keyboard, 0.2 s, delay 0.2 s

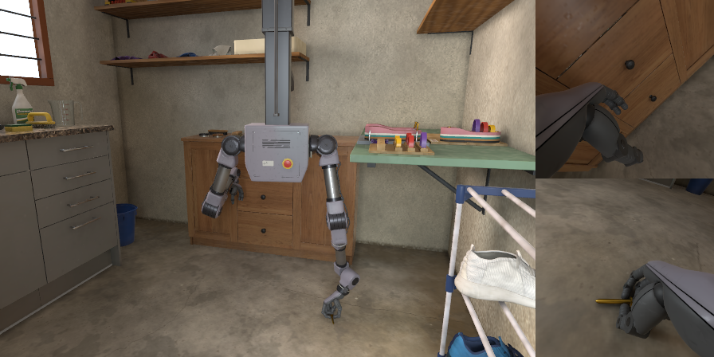R 314 1050 1545, 5 92 -39, -91 20 36, 0, tips 16 36 108, 22 58 109, 5 44 75, -11 40 66, -27 37 60. L -195 606 2116, 0 100 0, -46 0 -89, 74, tips 15 -2 125, 25 -91 126, 5 -91 125, -11 -40 66, -27 -38 59. Base. Camera 1049, 0 22 98, 100 0 0

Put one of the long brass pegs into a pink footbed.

R> x1 thumb 0 -1 0 index 0 1 1
